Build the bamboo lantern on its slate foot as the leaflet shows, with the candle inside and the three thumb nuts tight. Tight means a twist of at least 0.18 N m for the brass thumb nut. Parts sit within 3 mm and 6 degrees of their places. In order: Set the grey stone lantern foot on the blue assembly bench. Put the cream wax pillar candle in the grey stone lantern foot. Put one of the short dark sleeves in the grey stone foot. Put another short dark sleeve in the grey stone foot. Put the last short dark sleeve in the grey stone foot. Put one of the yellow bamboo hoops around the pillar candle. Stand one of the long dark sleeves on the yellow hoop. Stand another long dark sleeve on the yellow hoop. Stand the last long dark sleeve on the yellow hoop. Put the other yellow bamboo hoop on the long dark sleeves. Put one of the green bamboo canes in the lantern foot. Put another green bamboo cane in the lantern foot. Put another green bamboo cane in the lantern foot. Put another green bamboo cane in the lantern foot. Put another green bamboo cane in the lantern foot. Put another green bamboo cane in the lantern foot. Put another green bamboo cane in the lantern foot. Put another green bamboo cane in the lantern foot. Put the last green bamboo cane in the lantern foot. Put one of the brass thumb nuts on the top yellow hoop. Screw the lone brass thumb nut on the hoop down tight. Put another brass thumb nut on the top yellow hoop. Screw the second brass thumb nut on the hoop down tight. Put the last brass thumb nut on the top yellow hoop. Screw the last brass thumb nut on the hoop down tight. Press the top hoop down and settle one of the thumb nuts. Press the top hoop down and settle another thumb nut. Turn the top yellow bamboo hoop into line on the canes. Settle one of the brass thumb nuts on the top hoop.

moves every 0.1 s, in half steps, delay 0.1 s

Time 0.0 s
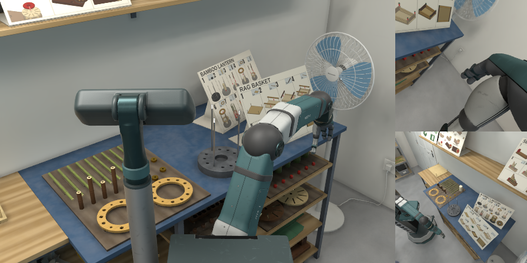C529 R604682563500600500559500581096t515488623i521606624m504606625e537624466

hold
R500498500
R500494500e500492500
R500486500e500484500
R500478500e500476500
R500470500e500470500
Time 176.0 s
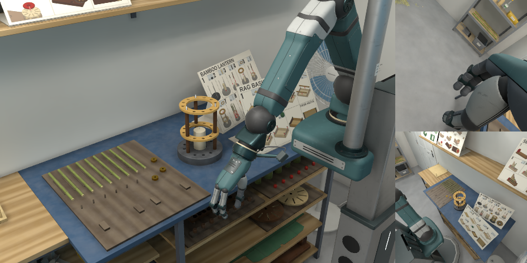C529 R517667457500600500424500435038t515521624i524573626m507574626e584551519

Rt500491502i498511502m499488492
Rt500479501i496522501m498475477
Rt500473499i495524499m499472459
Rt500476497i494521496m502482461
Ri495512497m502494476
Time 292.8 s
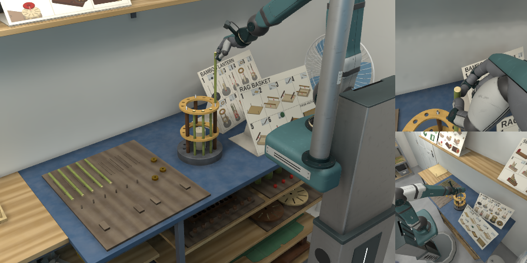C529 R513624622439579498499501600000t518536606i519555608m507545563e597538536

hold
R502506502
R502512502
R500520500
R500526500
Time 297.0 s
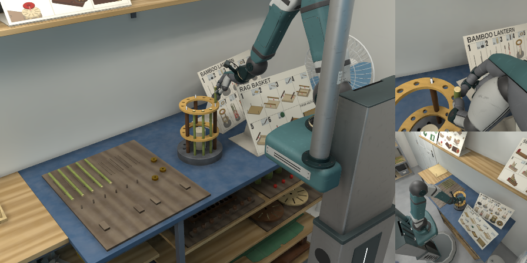C529 R513659622439579498499501600000t518536606i519555608m507545563e578543558

R500512500
R500510500
R502510500
R502512500
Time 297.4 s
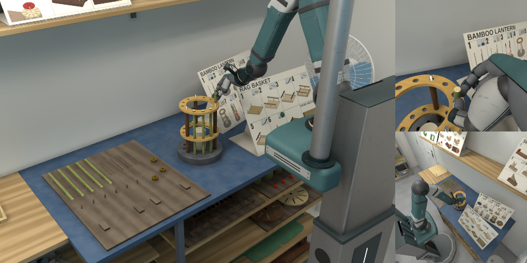C529 R513661622439579498499501600000t518536606i519555608m507545563e577544560

R500512500
R500510500
R500510500
R500510500
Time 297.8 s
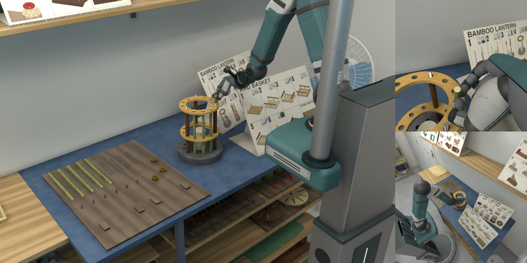C529 R513663621439579498499501600000t518536606i519555608m507545563e575546562

R500512500
R500512500
R500510500
R500510500
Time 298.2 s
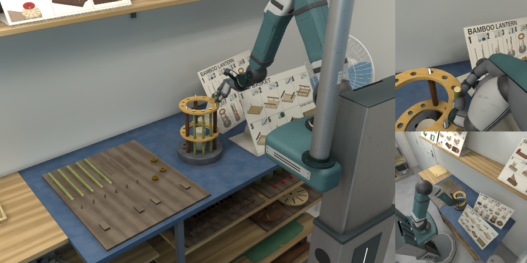C529 R513666621439579498499501600000t518536606i519555608m507545563e573547564

R500510500
R500510500
R500508500
hold
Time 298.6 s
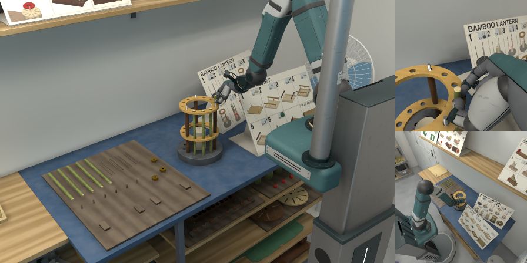C529 R513668621439579498499501600000t518536606i519555608m507545563e572548566

R500502500
hold
hold
Rt501505497i501495497
Rt500502499i500498499
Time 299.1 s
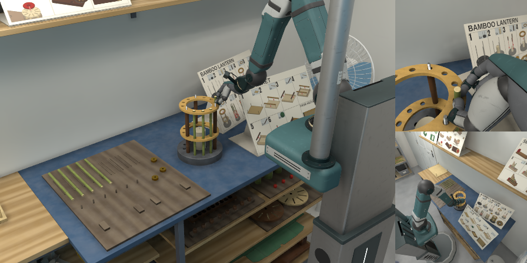C529 R513669621439579498499501600000t518536606i519555608m507545563e572548566

Rt500499500i500501500
Rt500497500i500503500
Rt500494500i500506500
Rt500494501i499508500m500499505
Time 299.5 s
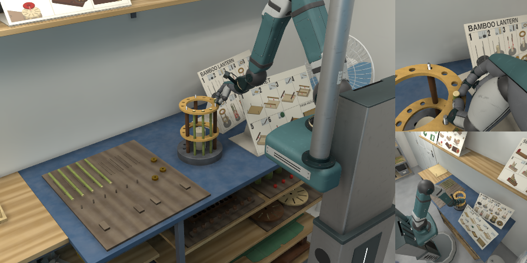C529 R513669621439579498499501600002t518534606i519557608m507545563e572548566

Rt500497500m500498507
Ri499503500m500498507
Ri499501500m499500506
Rm499500505
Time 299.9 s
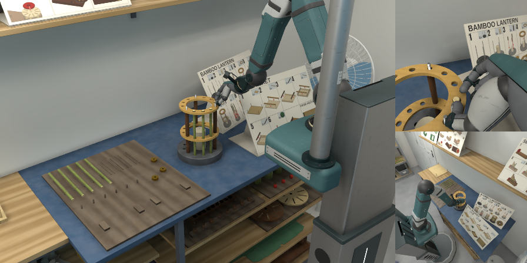C529 R513669621439579498499501600008t518530606i518564608m507543570e572548566

hold
Rm500500502
hold
R500498500
R502480500
R502458500
